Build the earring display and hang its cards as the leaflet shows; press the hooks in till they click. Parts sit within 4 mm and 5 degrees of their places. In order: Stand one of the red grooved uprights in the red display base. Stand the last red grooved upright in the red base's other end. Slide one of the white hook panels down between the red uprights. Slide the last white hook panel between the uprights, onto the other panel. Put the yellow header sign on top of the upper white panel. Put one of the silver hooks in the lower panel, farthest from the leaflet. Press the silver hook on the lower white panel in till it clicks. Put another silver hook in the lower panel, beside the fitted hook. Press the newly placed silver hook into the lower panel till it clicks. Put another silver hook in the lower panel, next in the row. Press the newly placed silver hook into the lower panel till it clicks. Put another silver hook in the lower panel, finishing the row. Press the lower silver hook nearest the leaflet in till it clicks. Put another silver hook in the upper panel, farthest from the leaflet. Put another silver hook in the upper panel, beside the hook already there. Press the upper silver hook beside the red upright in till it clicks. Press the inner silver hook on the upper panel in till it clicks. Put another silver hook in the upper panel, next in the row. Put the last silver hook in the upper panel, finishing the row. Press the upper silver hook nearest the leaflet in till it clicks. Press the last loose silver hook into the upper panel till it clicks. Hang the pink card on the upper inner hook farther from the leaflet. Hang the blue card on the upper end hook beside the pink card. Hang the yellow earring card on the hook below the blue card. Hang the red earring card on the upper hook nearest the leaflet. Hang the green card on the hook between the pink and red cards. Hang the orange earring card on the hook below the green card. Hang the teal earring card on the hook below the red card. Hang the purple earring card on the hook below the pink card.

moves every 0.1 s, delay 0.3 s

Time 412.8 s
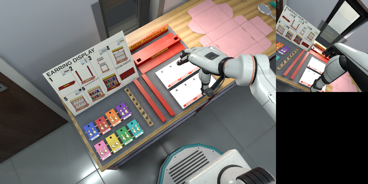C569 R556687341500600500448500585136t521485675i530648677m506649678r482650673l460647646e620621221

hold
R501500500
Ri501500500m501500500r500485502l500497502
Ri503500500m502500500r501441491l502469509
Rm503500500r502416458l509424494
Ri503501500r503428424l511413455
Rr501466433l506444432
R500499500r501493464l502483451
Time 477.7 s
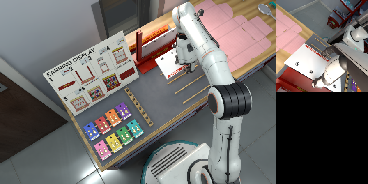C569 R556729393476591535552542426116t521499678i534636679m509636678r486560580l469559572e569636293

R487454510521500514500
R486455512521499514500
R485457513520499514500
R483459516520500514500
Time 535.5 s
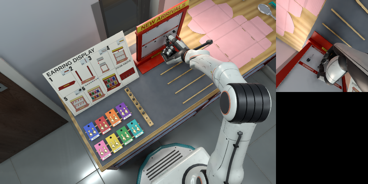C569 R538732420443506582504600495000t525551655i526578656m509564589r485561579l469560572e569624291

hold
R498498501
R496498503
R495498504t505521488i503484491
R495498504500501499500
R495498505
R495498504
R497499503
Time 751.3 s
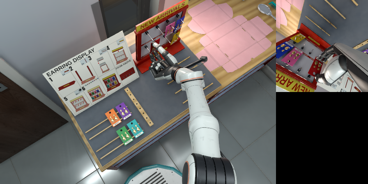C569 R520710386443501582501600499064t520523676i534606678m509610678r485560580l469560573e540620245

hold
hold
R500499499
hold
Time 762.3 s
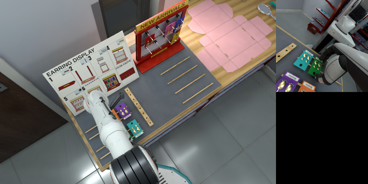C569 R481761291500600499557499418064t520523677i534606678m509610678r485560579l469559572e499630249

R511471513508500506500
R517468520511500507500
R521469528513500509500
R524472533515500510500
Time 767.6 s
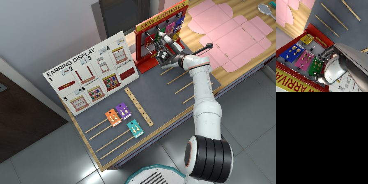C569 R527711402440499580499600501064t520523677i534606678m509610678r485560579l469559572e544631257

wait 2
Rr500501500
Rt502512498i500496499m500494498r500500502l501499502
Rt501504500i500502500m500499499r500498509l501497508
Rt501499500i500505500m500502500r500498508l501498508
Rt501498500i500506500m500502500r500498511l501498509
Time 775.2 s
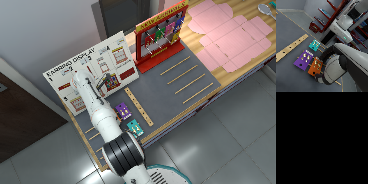C569 R465761314500600500557500418064t521522677i534606678m509610678r486557594l470556584e491650261

Rt501515498i499494499m500493499r500500496l501500496
Rt501517498i499493499m500492498r500500496
Rr500500496l501501496
Rr500500496l501501496
Rr500501496
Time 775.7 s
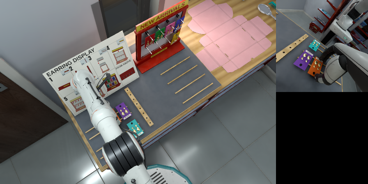C569 R465761314500600500557500418064t521522677i534606678m509610678r486557590l470556581e491650261

Rr500501496l500501497
Rr500501496l500501497
hold
R500499499r500501496l500501497
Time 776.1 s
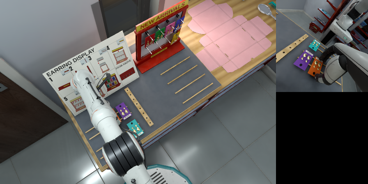C569 R465761314500600500557500418064t521522677i534606678m509610678r486557585l470557577e491650261

R501496500
R504488502502500502500
R508481505504501503500r499502499l500501499
R515475510508501506500
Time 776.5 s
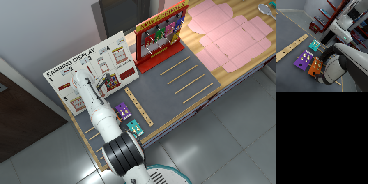C569 R465761314500600500557499418064t520522677i534606678m509610678r486558581l469558573e491650261

R523475517512500508500
R531478524515500510500r500502499
R536483529517500512500
R539488532518500512500
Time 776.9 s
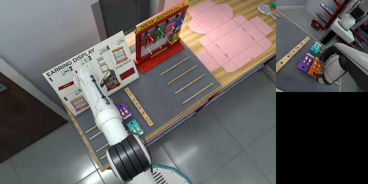C569 R470752320492599512556514419064t520522677i534606678m509610678r486560580l469559572e498638256

R540490533518500512500
R540493533518500512500
R539495533518500512500
R538496533518500511500
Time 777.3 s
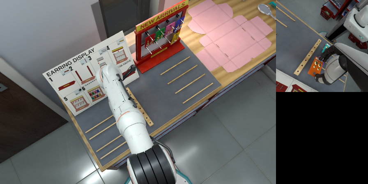C569 R485746335474589537551545426064t520522677i534606678m509610678r486561579l469559572e513625248

R538497534518500511500
R538498534518500512500
R537499534518500512500
R534500531516501510500
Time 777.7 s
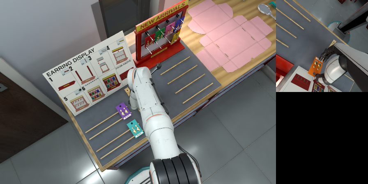C569 R501743352460571558540571442064t520522677i534606678m509610678r486561579l469559572e524620245

R531500528515501509500
R527501527514500508500
R525501525513500508500
R522501524512500508500
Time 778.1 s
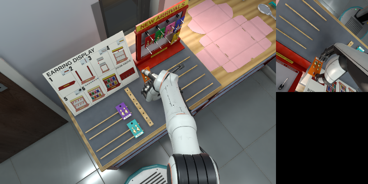C569 R515742367450547573526588461064t520522677i534606678m509610678r486561579l469559572e533621247

R521500524512500508500
R520501525512500508500
R519502526512500507500
R516501525511500507500
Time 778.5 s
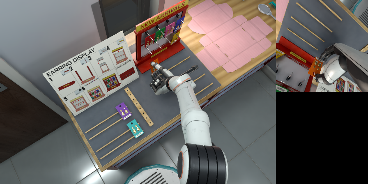C569 R525741379446527580515596478064t520522677i534606678m509610678r486561579l469559572e540626253

R511500523510500507500
R506500518508500505500
R503500513506500504500
R500499509505500503500
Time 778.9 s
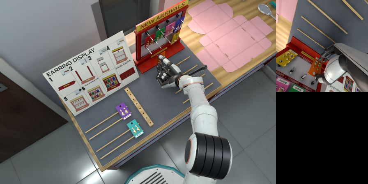C569 R532741390444509583505600493064t520522677i534606678m509610678r486561579l469559572e546635261

R499499505
hold
hold
hold
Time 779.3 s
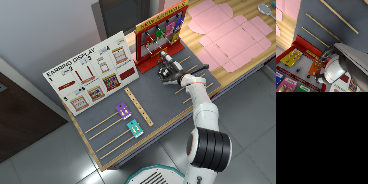C569 R534741395444501583501600499064t520522677i534606678m509610678r486561579l469559572e548639264

hold
hold
R498498498
R497498498
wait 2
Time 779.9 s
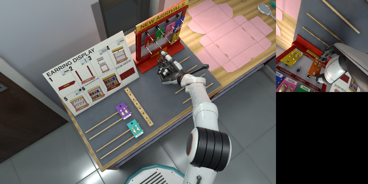C569 R533741395444501583501600499064t520522677i534606678m509610678r486561579l469559572e548638264

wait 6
R501499499
hold
hold
hold
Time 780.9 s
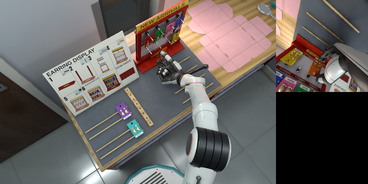C569 R533741395444501583501600500064t520522677i534606678m509610678r486561579l469559572e547638264

R499498500501499501500
R499499501501498501500
R499500502500498501500
R498499504500498502500
R496498506501498501500
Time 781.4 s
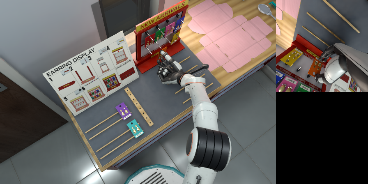C569 R533741395443500582500600500064t520522677i534606678m509610678r486561579l469559572e548639264

R495499507
R493499508
R493499509
R493498509
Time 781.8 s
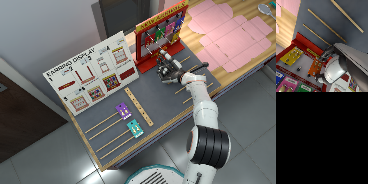C569 R532741398441499581499600501064t520522677i534606678m509610678r486561579l469559572e548642266

R494499507
R496500504
R498501501
hold
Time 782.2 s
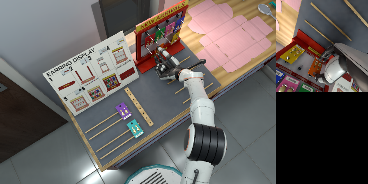C569 R529741402441499580499600501064t520522677i534606678m509610678r486561579l469559572e547644268

hold
hold
Rt503515498i499495499m499493499r499500501l500500501
Rt502508499i500500499m500497499r500497504l501499502
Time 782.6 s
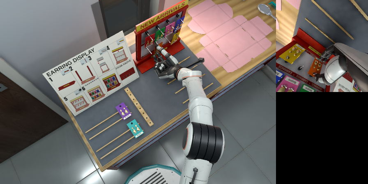C569 R528742403441499581499600501064t519522677i534605678m509609678r486561579l469559572e546645269

R500499498t502501500i500505500m500501500r500498507l501498506
Rt502498500i500507500m500503500r500498508l501497506
Rr500499506
Rl500499502
Rr500500503l500500502
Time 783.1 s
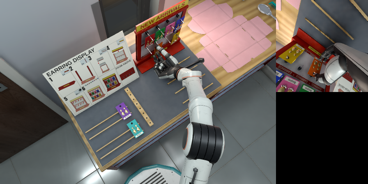C569 R528742403441499581499600501066t521523677i534609678m509611678r486559586l469557578e546645269

Rr500500503l501500502
Rr500500503l501500502
Rr500500503l501500502
R501498498r500499502l500500503
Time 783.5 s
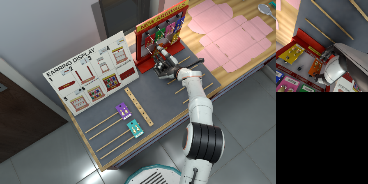C569 R528742403441499581499600501070t521521677i534612678m509612678r486558591l469556581e546645269

R501498497
R502499495l500499502
R503499494
R506498489
R509498483
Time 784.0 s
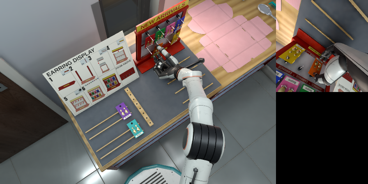C569 R528742403441499581499600501070t521520677i534612678m509612678r486557594l469556584e547644268

R512498475497500499500
R511498467494500496500
R506496460490500493500
R498496456486500490500
